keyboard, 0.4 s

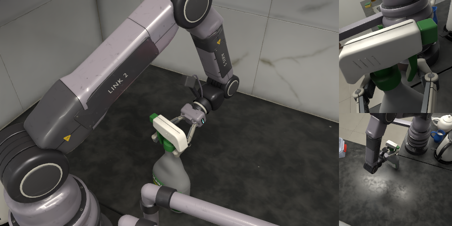R -7 531 478, -66 31 -69, -72 1 70, 52. Camera 1582, 0 68 74, 100 0 0

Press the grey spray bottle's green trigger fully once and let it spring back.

> a3 f1 w1 z15
